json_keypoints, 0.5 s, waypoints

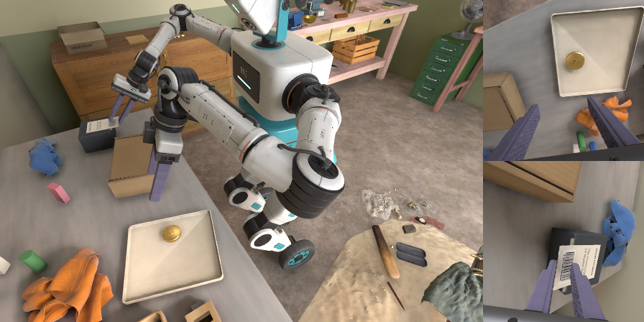R 575 -276 838, 64 -2 -77, 77 -2 64, 24. L 480 217 925, 39 -3 -92, 9 100 0, 80. Base. Camera 444 688 1374, -28 -68 -67, -92 39 -1
{"right": {"points": [497.9, -273.5, 929.8, 557.9, -275.7, 823.5, 591.6, -276.5, 851.6]}, "left": {"points": [433.5, 220.9, 1035.0, 484.6, 267.1, 924.7, 475.9, 167.3, 924.3]}, "base": [0.0, 0.0, 0.000]}

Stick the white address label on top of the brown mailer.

{"right": {"points": [504.9, -273.1, 947.0, 565.0, -275.1, 840.9, 598.7, -275.9, 869.0]}, "left": {"points": [433.5, 221.0, 1034.9, 484.5, 267.1, 924.6, 475.8, 167.3, 924.3]}}
